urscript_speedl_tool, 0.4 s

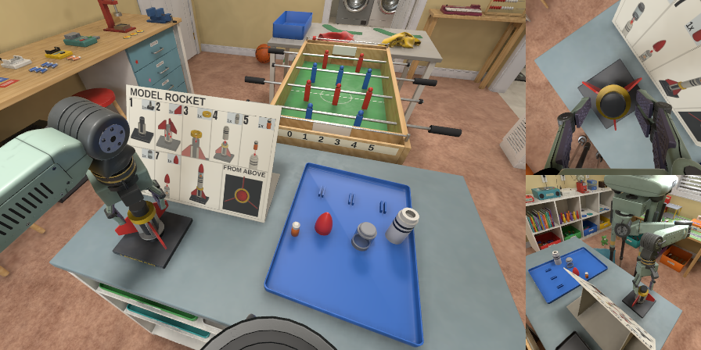R -270 428 324, -15 97 19, 77 0 63, 72. Base. Head 3 45. Camera 550, 0 71 71, 100 0 0

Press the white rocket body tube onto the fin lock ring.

speedl(in_tool([-0.023, 0.028, -0.161, -0.09, 0.05, 0.32]), a=5)
rq_move(111)
set_base([0.000, 0.000, 0.000])
set_head([0.00, 0.00])
